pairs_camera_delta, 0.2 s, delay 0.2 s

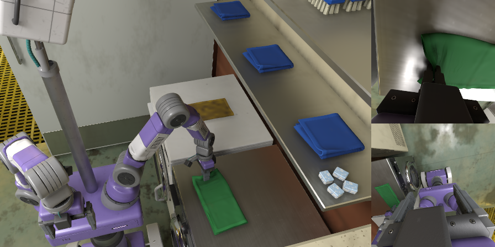R -296 274 848, 0 71 70, -97 18 -18, 94. L 92 245 1480, 6 81 59, 36 53 -77, 8. Camera 2091, 0 -71 -70

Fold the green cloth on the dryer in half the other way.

R: position x=-1 y=+0 z=+0 | L: position x=+13 y=-16 z=-69 rotation rx=+2.2 ry=-0.4 rz=+1.0 grip=-1
